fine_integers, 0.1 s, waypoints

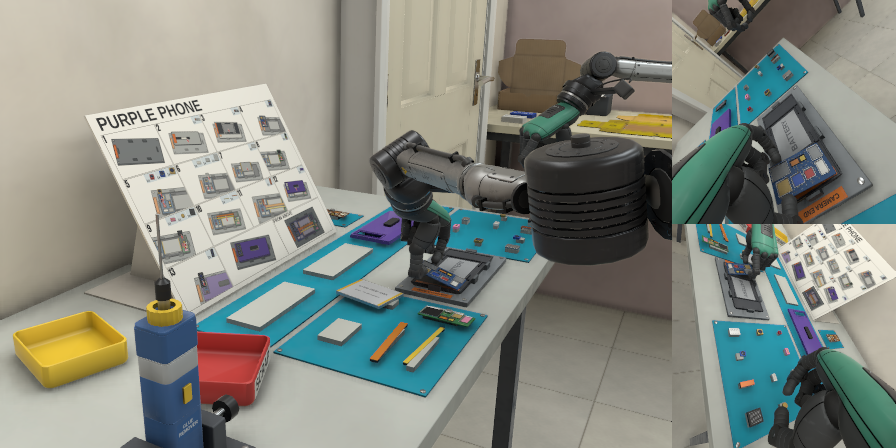R 482 -321 951, 0 0 -100, 70 72 0, 5, tips 18 32 107, 18 62 108, 6 43 74, -10 40 66, -21 39 60. L 559 49 874, 5 -1 -100, -1 100 -1, 25, tips 17 -20 106, 17 -74 108, 6 -45 62, -10 -43 56, -22 -42 51. Base. Camera 216 945 1263, 46 -83 -31, -87 -49 1
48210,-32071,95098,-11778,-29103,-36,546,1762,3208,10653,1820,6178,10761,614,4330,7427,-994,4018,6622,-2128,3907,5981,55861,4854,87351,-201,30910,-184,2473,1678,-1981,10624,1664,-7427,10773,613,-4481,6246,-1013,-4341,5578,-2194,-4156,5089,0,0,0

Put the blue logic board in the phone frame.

48226,-32109,95142,-11877,-29073,49,505,1755,3230,10574,1805,6119,10769,610,4328,7415,-1001,4027,6689,-2052,3913,5931,55875,4868,87370,-226,30908,-178,960,1656,-2352,10513,1751,-6842,10584,613,-4483,6237,-1025,-4369,5556,-2129,-4080,5155,9,9,-1
